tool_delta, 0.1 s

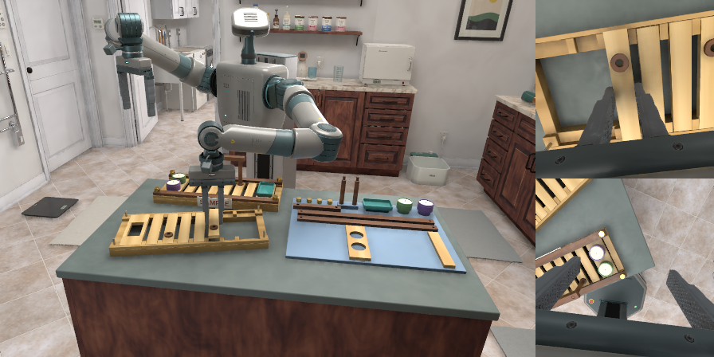R -421 318 1269, 0 100 0, -78 0 63, 128. L -148 583 1008, 0 100 -4, -99 0 -12, 29. Base. Camera 636, 1 40 91, 100 -2 0

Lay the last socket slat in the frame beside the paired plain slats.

R500500500500500500500 L499500506500500500489 B500500500
